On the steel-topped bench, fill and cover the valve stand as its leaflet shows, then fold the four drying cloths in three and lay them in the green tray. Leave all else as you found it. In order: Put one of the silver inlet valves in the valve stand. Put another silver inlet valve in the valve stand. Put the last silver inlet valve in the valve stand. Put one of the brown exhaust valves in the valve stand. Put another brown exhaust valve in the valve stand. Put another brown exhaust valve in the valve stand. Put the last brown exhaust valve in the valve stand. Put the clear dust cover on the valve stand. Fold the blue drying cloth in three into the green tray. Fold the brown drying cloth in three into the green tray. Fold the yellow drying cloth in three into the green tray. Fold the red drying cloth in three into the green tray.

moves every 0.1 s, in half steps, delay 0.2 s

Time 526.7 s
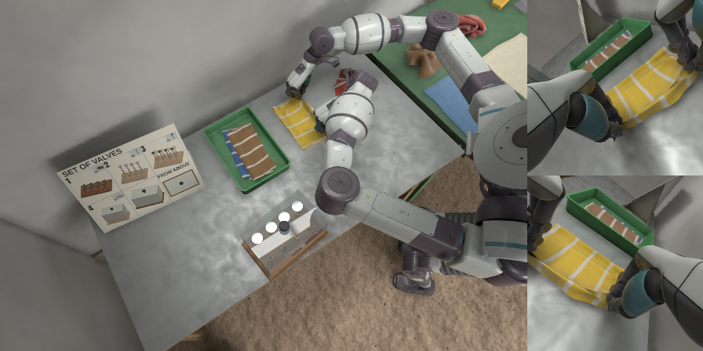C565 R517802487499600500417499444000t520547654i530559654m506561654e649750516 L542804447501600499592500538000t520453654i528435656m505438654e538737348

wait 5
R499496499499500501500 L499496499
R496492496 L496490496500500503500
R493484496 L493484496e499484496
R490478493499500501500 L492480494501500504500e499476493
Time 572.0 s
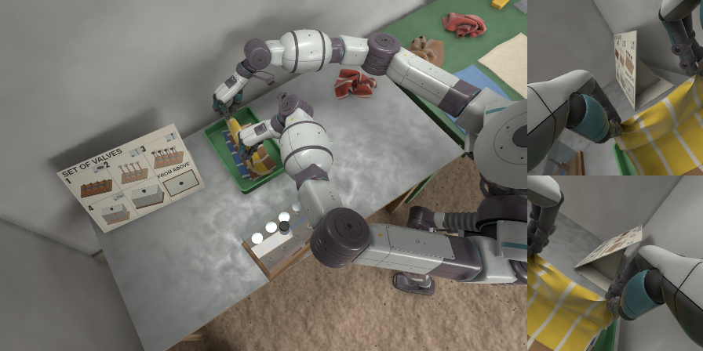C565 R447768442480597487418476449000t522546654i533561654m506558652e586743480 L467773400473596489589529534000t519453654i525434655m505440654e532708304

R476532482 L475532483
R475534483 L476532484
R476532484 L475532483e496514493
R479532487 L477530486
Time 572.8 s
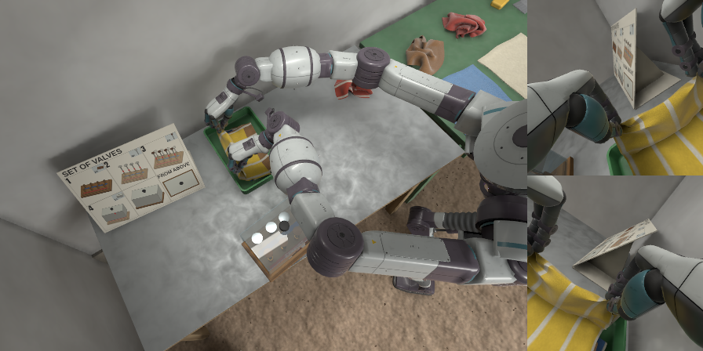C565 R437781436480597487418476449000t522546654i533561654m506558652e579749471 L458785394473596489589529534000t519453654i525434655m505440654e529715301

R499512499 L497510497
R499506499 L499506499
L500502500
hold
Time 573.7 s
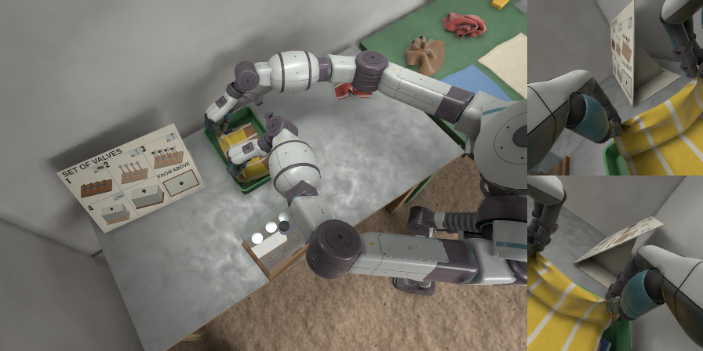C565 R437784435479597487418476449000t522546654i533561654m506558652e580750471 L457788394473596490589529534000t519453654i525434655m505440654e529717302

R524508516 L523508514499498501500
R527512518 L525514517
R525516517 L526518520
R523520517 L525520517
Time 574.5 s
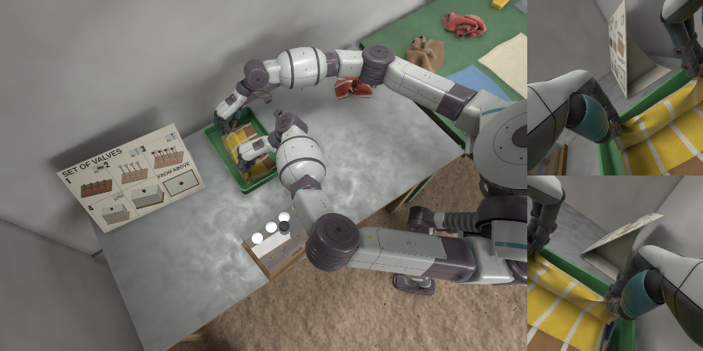C565 R446790441479597487417476449000t522546654i533561654m506558652e588754481 L466794399473596489589530535000t519453654i525434655m505440654e529719307

R524524516 L524522516
R524524516 L524524516
R523522517 L521522516
R523522514 L523522514
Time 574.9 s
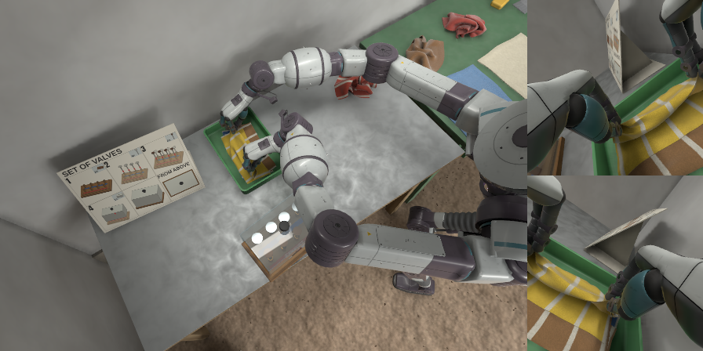C565 R450795444480597487417476449000t522546654i533561654m506558652e593757485 L471798403473596489589530535000t519453654i525434655m505440654e529721310

R523520514e523504520 L523518514
R521516513 L520514514
R517510511 L517510511e501502513
R514510508 L514510508e503496511
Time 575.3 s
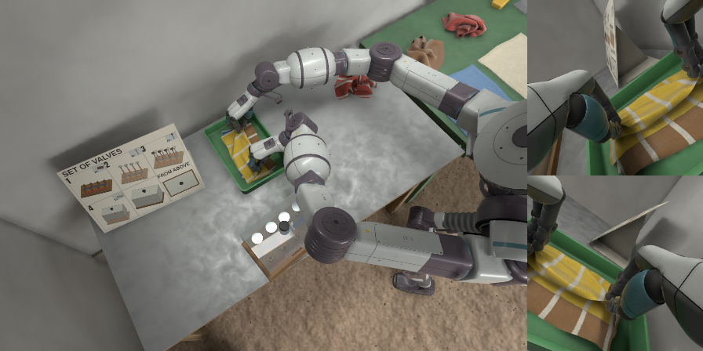C565 R455799447479597487417476449000t522546654i533561654m506558652e597758489 L475803406473596489589530535000t519453654i525434655m505440654e529723313

R508508506 L510508507e501500507
R507504507 L507504504
hold
L500498503
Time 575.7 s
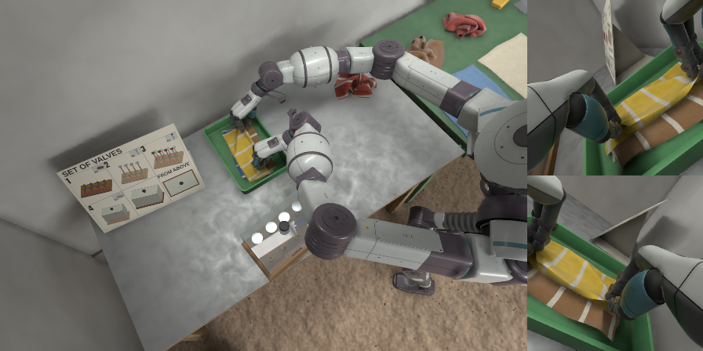C565 R457801449479597487417476449000t522546654i533561654m506558652e599759491 L478804407473596489589530535000t519453654i525434655m505440654e529724314

hold
hold
R500502500
hold
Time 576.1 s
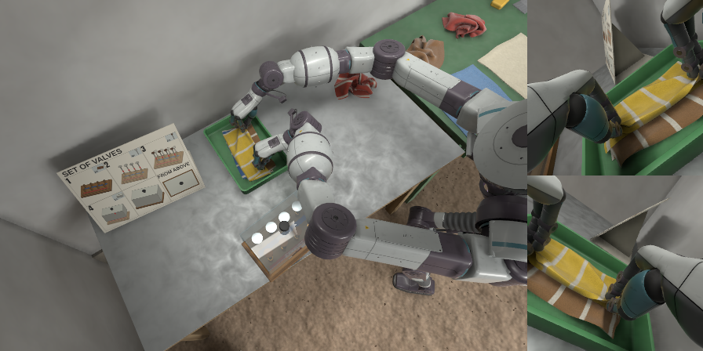C565 R458801449480597487417476449000t522546654i533561654m506558652e600759491 L478804408473596489589529535000t519453654i525434655m505440654e529723315

hold
hold
R500500500
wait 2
R501502499 L501500499
R503502497 L504500496
R506502497 L506502494
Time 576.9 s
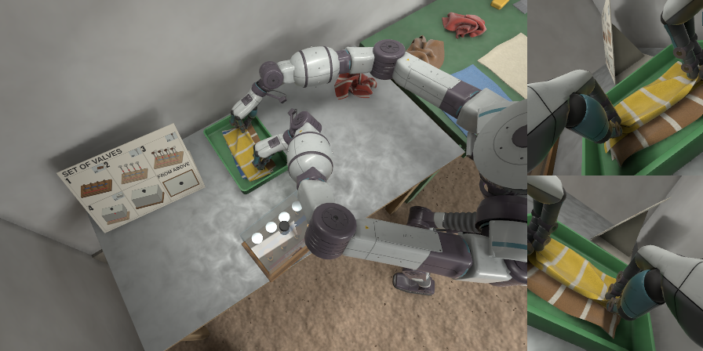C565 R458801449480597487417476449000t522546654i533561654m506558652e600759491 L478804408473596489589529535000t519453654i525434655m505440654e529723315

R506500497 L507502493
R508502497 L508502494
R507502496 L508502494
R506502497 L507502496
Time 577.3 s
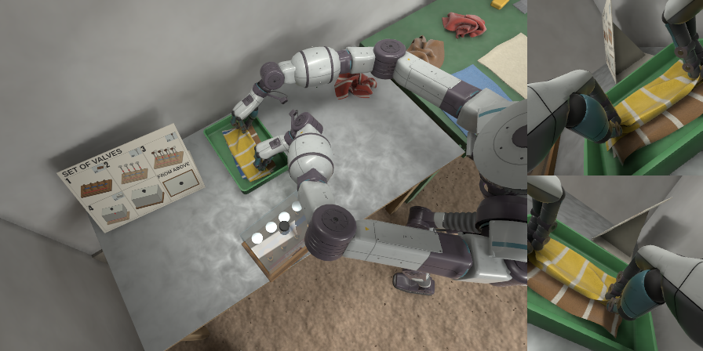C565 R459802448480597487417476449000t522546654i533561654m506558652e601759492 L480805406473596489589530535000t519453654i525434655m505440654e529723313

R503502497 L504500496
L503500497
hold
hold
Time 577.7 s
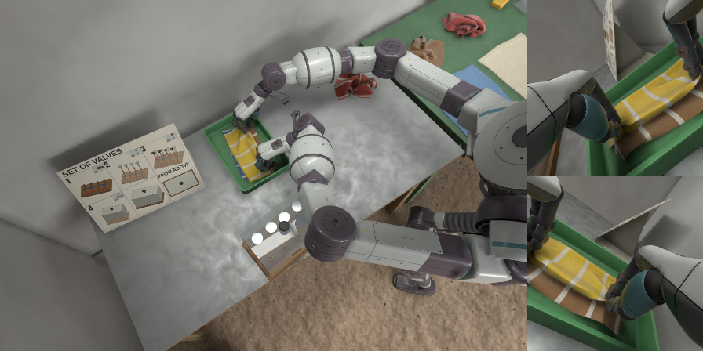C565 R460802448480597487417476449000t522546654i533561654m506558652e601760492 L481805406473596489589530535000t519453654i525434655m505440654e529723313

hold
hold
hold
R500498500
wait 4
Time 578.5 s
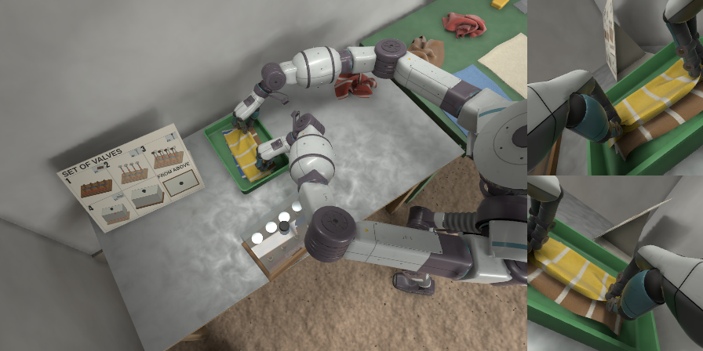C565 R460802448480597487417476449000t522546654i533561654m506558652e601760492 L481805406473596489589529535000t519453654i525434655m505440654e529723313

Ri496481491 Lt505468487m502509495
Rt501522491i496489495m500501499 Lt504477491i504514494m502502497
Rt500505497i499505499m500512501 Lt503495497i504499499m501490500
Rt500493500i500514501m500517502 Lt501508499i503489500m501484501
Rt501490500i500516501m500516502 Lt500512500i501488500m500483501
Rt501487501i499515499m500512501 Lt500514501i501488500
Rt500494501i500506499m500505501 Lt500506501i501495500
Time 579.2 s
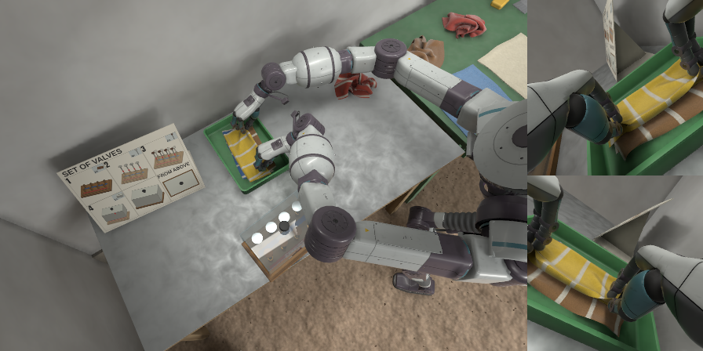C565 R460802448480597487417476449004t521546652i530570655m506571653e601760492 L481805406473596489589529535004t521454652i529429654m506429654e529723313

Rt500499500i500500499 Lt500501500i500499500m500499500
R500498500
L500498500
hold
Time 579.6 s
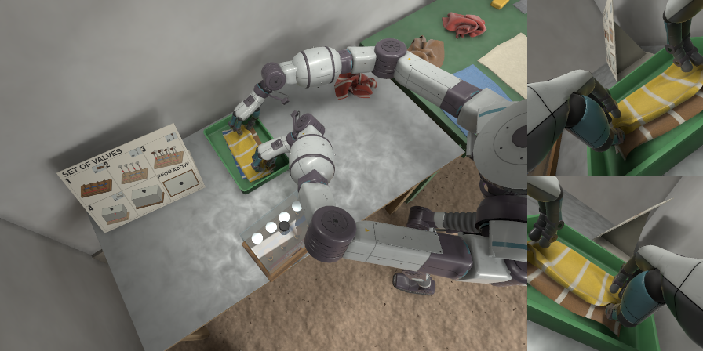C565 R460802448480597487417476449021t522537653i530579654m506579655e601760492 L481805406473596489589529535021t521463653i530421655m506421655e529723313

R500496500 L500496500
R500494500 L500494500
R500490500 L500490500
R500486500t500498500i500502500m500502500 L500486500t500502500i500498500m500498500
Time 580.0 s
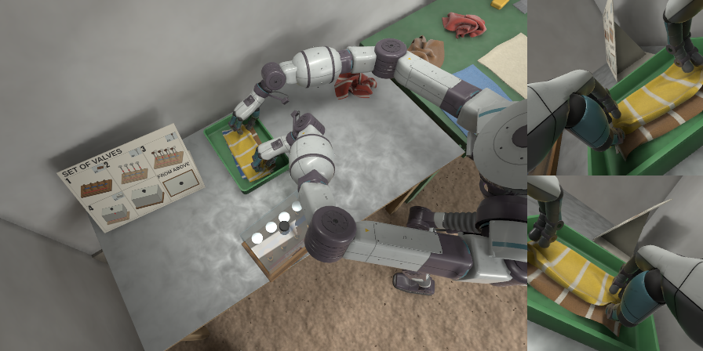C565 R460801448480597487417476449020t522538653i530578654m506579655e601759492 L481804406473596489589529535021t521463653i530422655m506421655e529723312

R500476500 L500478500e503482497
R500468500i500502500 L500470500e504474496
R501460501t500496500i500504500m500504500 L503460500t500504500i500496500m500496500
R506456503t500498500i500502500m500502500 L504454501t500502500i500499500m500498500
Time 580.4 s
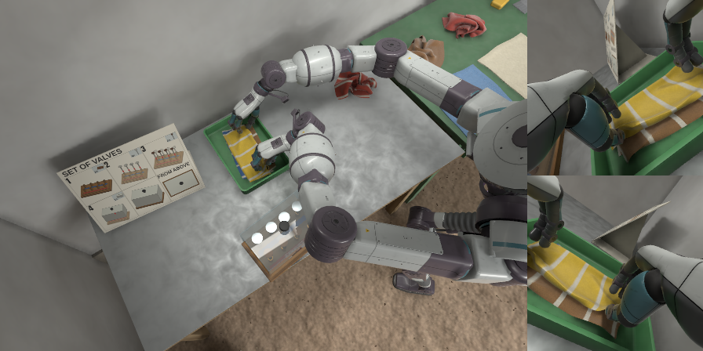C565 R460798448480597487417476449023t521536653i530580654m506580655e601757492 L481801406473596489589529535024t521464653i530420655m506420655e529720312

R507454504t500495500i500505500m500504500 L506452503t500504500i500496500m500496500
R506454506t500495500i500505500m500504500 L506454506t500505500i500495500m500496500
R507462507e504480507 L508464506m500496500e503478500
R507472507e507482507 L507472507e506480503
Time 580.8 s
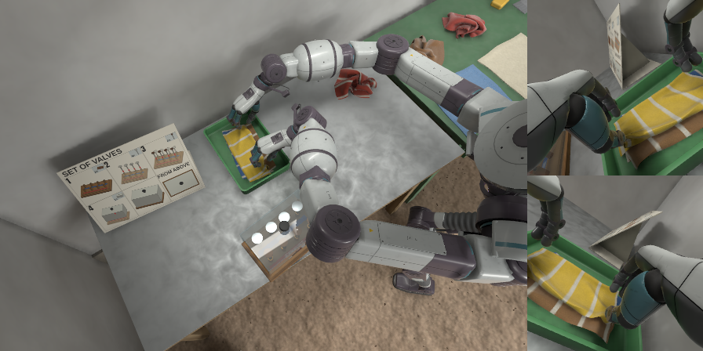C565 R461789448480597487417476449031t521532653i530584654m506584655e602754493 L481792406473596489589530535030t521467653i530417655m506416655e530716311

R504486504 L504484504
hold
L500502500
hold
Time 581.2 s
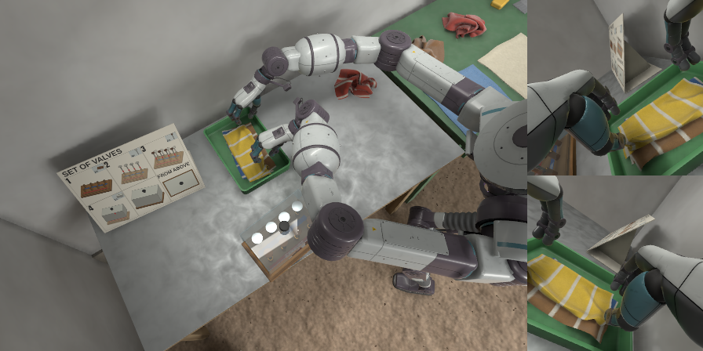C565 R462784450480597487417476449037t521529653i530587654m506587655e603751494 L483787407473596489589530535038t521471653i530413655m506413655e531713312

hold
R510496507t500504500i500497500m500496500 L506498503501500499500t501497500i500503500m500503500
R520494514t500505500i500496500m500495500 L511496508t501494499m500502499
R533490524501502501500i500496500 L520494517500500497500t500498500i500501500m500501500
